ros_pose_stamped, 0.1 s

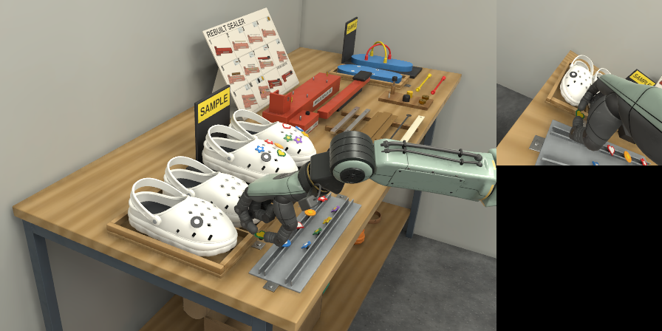R 555 269 38, 14 7 -99, 99 -1 14, 6, tips 22 36 129, 24 71 131, 8 53 80, -13 50 72. Base. Camera 76 963 644, 52 -71 -47, -80 -60 2
pose: {position: {x: 0.5546, y: 0.2685, z: 0.0383}, orientation: {x: 0.707, y: 0.703, z: 0.075, w: 0.023}}
gripper: {position: 0.0065}
thumb: {thumb_x: 0.0225, thumb_y: 0.0365, thumb_z: 0.1289}
index: {index_x: 0.0244, index_y: 0.0715, index_z: 0.1310}
middle: {middle_x: 0.0080, middle_y: 0.0527, middle_z: 0.0801}
ring: {ring_x: -0.0132, ring_y: 0.0496, ring_z: 0.0717}
base: {forward: 0.0000, left: 0.0000, turn_left: 0.000}

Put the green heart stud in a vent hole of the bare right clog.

pose: {position: {x: 0.5629, y: 0.2716, z: 0.0455}, orientation: {x: 0.759, y: 0.644, z: 0.092, w: 0.025}}
gripper: {position: 0.0000}
thumb: {thumb_x: 0.0228, thumb_y: 0.0391, thumb_z: 0.1280}
index: {index_x: 0.0249, index_y: 0.0694, index_z: 0.1294}
middle: {middle_x: 0.0080, middle_y: 0.0527, middle_z: 0.0807}
ring: {ring_x: -0.0132, ring_y: 0.0491, ring_z: 0.0721}
